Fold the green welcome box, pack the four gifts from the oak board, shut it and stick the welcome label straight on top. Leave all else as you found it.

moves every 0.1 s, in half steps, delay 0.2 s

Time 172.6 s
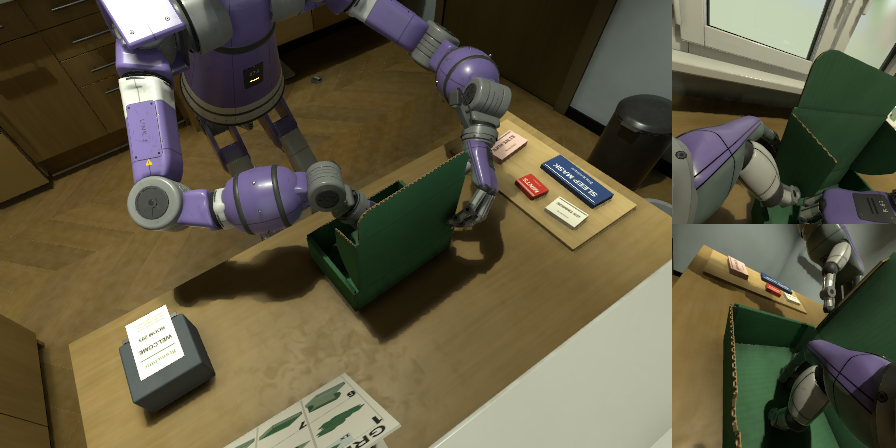C552 R509675369501600500600499492038t515520624i521575625m504573625r488576621e411627362 L536645365434565463451500587038t515483625i521431626m504430625r487429622e546629477

L495502489i500506500m500505500r500505500
Rt500502500 L497504490i500506500m500505500r500506500
Rt500505500i500497500m500499500 L497504490i500501500m500505500r500506500
Rt500509499i500495500 L500502490m500505500r500505500
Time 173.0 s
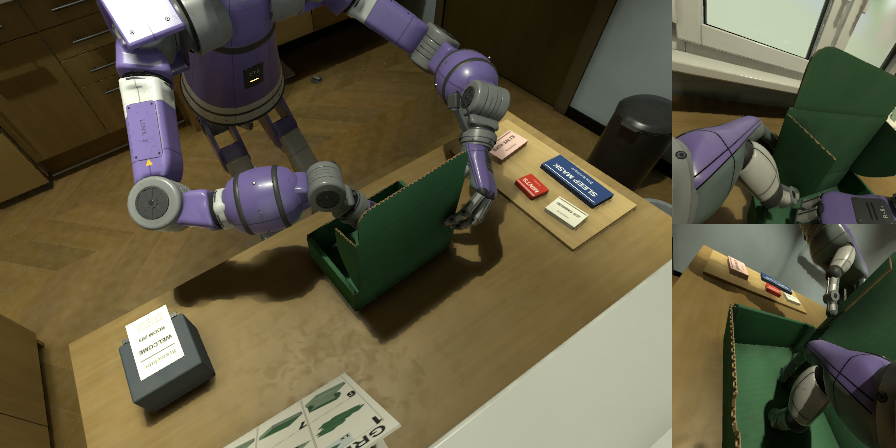C552 R509675369501600500600499492039t515520623i521575625m504574625r488576621e411627362 L535645363434565463451500587032t514483625i521437626m504435625r487435622e545629476

Rt500510499i500494500m500498500 Lm500505500r500506500
L502504494t501496500i500502500m500503500
Rt500508500i500495500 L505504493t502489499i499506499m500501499r500504500
Rt500506500i500497500m500501500 Lt502487498i499507498
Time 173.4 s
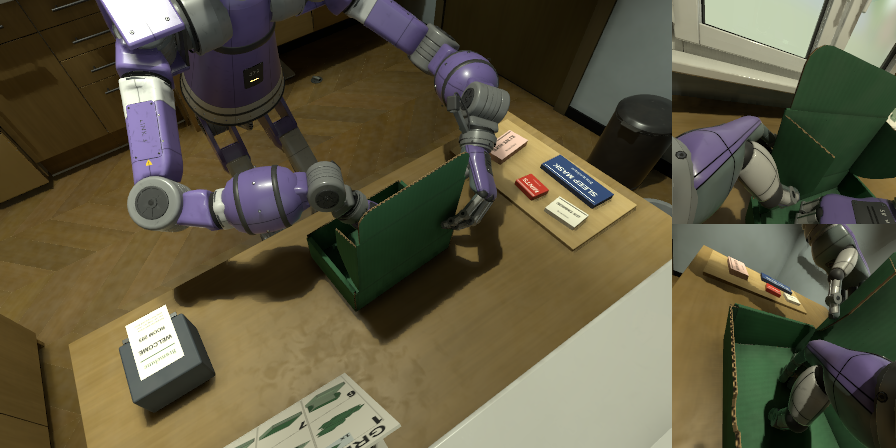C552 R509675369501600500600499492038t515520623i521574625m504572625r488576621e411627362 L535645362434565463451500587029t514483625i521437626m504441626r487442622e545630474

Rt500504500 L505504493t501486498i499507498m500503499r501502499
Rt500502500i500498500m500502501 Lt500488498i500508498m500504499r501504499
L506502495i500508498r501504498
Rt500501500i500499500 Lt500490498i500509497m500504499
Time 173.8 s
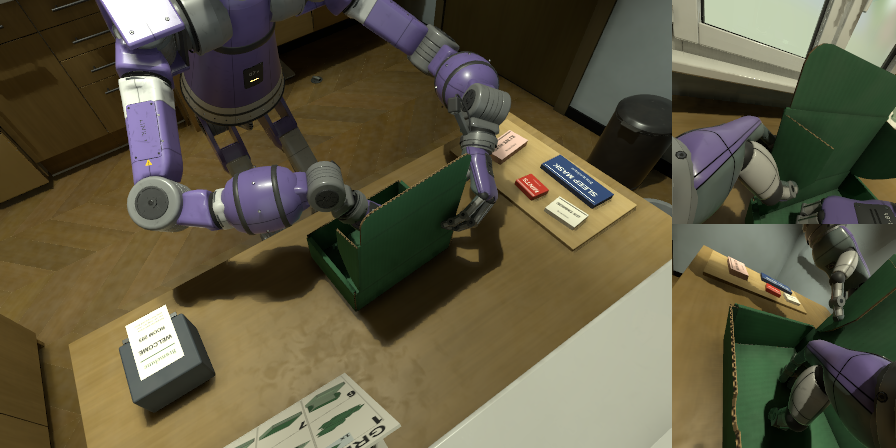C552 R509675369501600500600499492038t515520624i521575625m504573625r488576621e411627362 L536646361434565463451500587018t515475624i521442625m504443625r488445622e545630474

Rm500501500 L505502496t500490498i499509497m500504499r500503499
L505502496t500489497i499509497m500504499r500501500
Rt500500501 Lt499488497i499510497m501504499r500502499
Lt499488497i500511497m501505499r499500500
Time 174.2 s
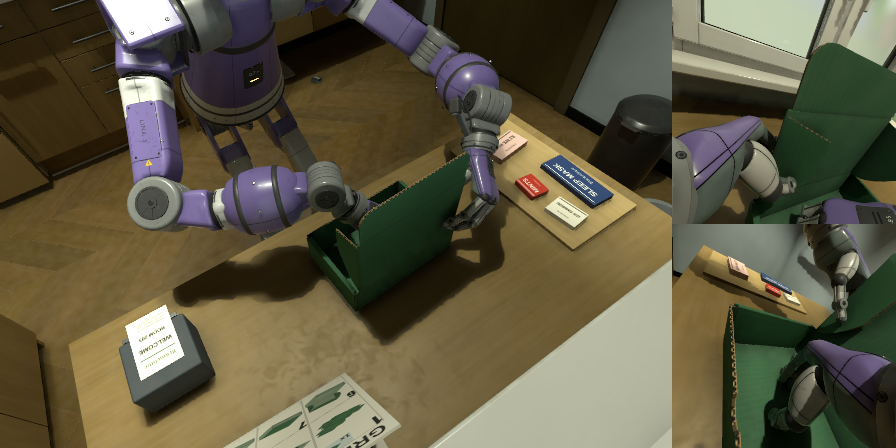C552 R509675369501600500600499492039t515520623i521574625m504573625r488576621e411627362 L536646361434565462451500587008t515470623i521446624m504447624r488448621e545630473

Rt500502500 Lt500489497i500511496m501505498
Lt500487496i499512495m500506498r500499501
Rt500502500 Lt500485495i498513495m500507498r501500500
Lt500483495r501501500
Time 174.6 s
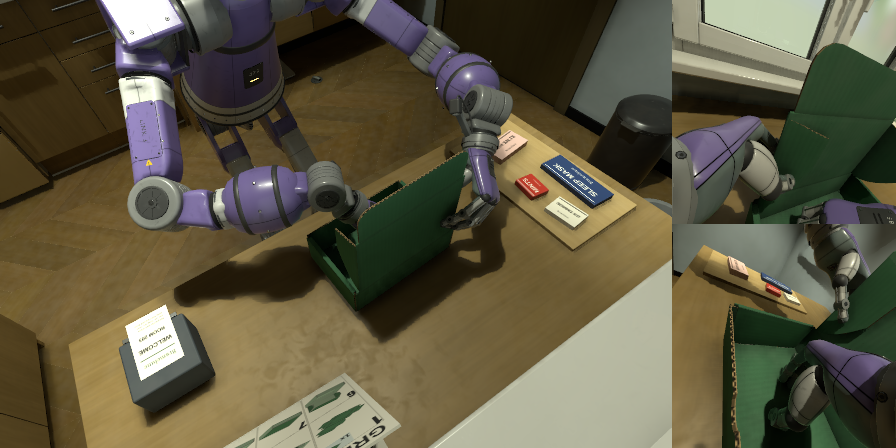C552 R509675369501600500600499492039t515520624i521574625m504574625r488576621e411627362 L536646361434565462450500587003t515467623i521449625m505449624r487448621e545630473

Rt500504500i500498500 Lt500491498i500506498m500503499r500501500
Lt501500500i501500500m500499499r499500500
Lt501501500i501498500m500498499r499498500
Lt500502499i501498499m500498499r499497500
Lt500502499i501498499m500498499r500496500
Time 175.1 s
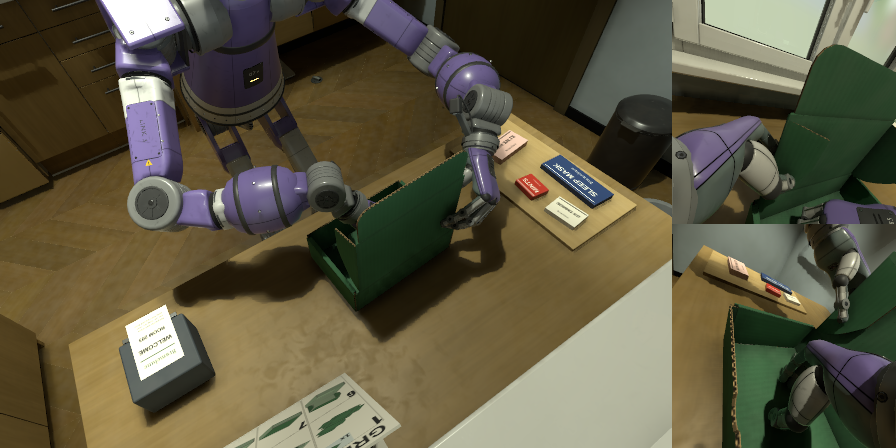C552 R509675369501600500600499492039t515520623i521575625m504574625r488576621e411627362 L536646361434565462450500587005t515468624i520448625m504449624r487449621e545630473

Li501498500m500497500
Lt500507500i501486500m500486501r500491500
Lt500514501i500480500m500484501r500485501
Lt500518501i500479499m500484501
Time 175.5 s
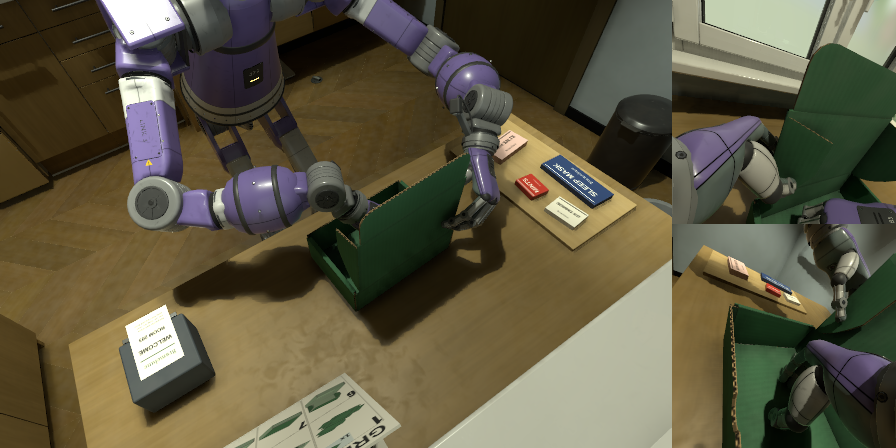C552 R509675369501600500600499492039t515520623i521575625m504574625r488576621e411627362 L536646361434565462451500587012t515472623i521445625m504446624r487445621e545630473

Lt501515500i499489500m500489500r500488501
Lt501510499i500497500m500494500r500492500
Lm500497500
Lt501501500i500502500
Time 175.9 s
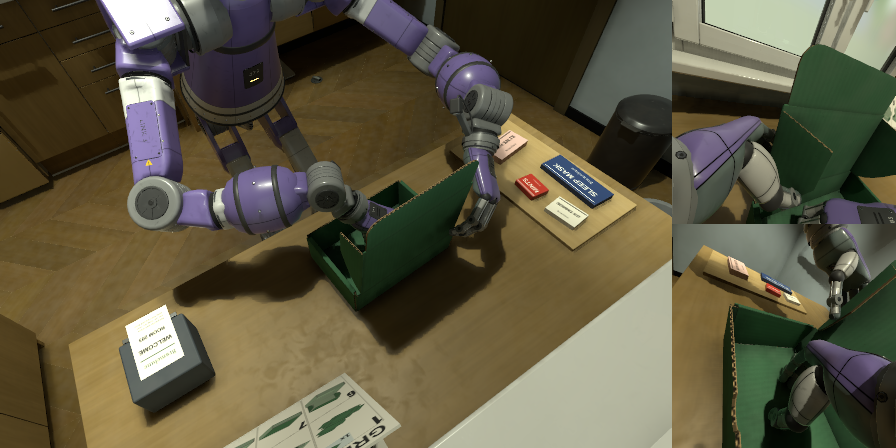C552 R509675369501600500600499492039t515520623i521575625m504574625r488576621e411627362 L536646361434565462451500587049t514489624i521423625m504428625r487430622e545630473

L501502498t500498501
L507502505t501496501
L517502514t501495501
L533502526t501494500
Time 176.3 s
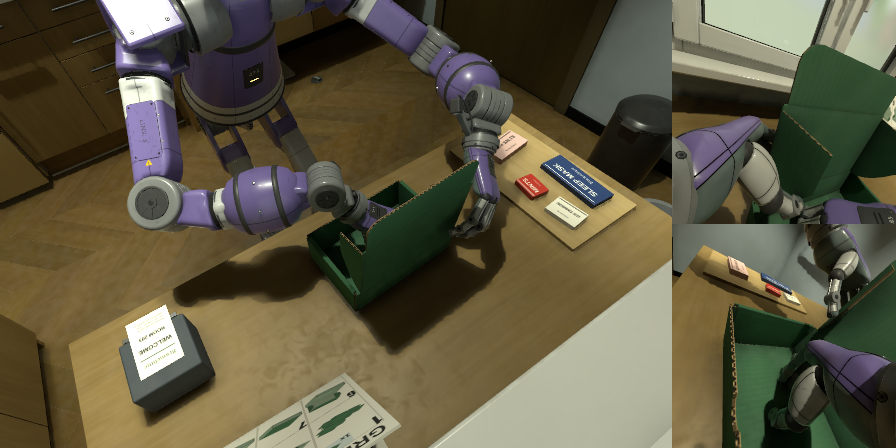C552 R509675369501600500600499492039t515520623i521575625m504574625r488576621e411627362 L536646361434565462451500587053t515493624i521425625m504425625r487425621e545629473

L548502536t500494500
R492514501 L558502543
R489484502500502503500 L563500546t499497500
R482448505 L547498545502502497500t499497500
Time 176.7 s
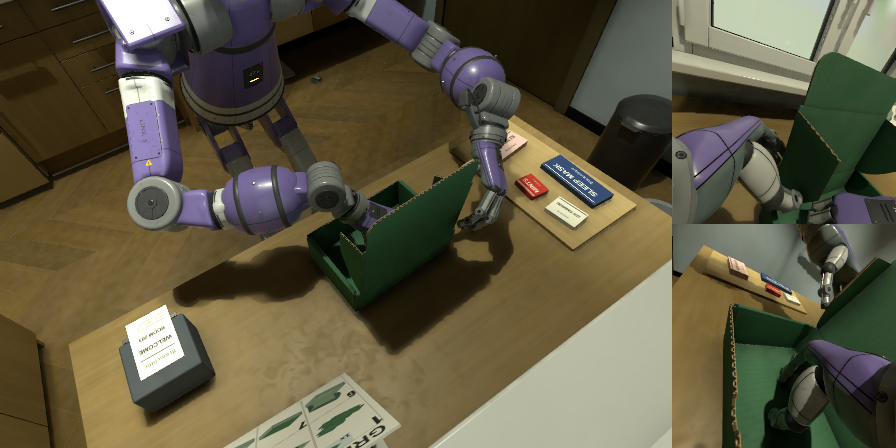C552 R509675369501600500600499492039t515520623i521575625m504574625r488576621e411627362 L542646366434565462450500587048t516488624i521425625m504425625r487425621e546628477

R475412504t499495501i500501500m500501500 L517490546506506487500t500496500e515474538
R461406510 L493482549509508480500
R507522497 L501504488497498505500t500498500
hold
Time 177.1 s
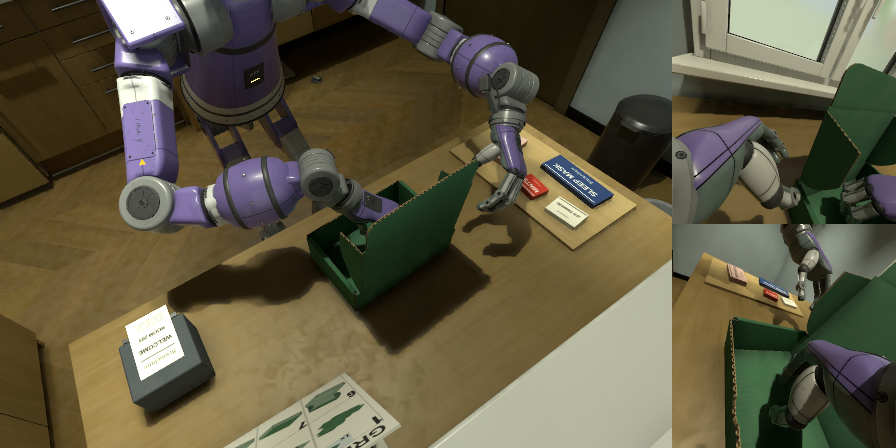C552 R506666370500600500600500491036t515523624i521573625m504574625r488576621e408624360 L551645376436568465452500588044t515484624i521425625m504425625r487425621e549625485

hold
hold
hold
hold
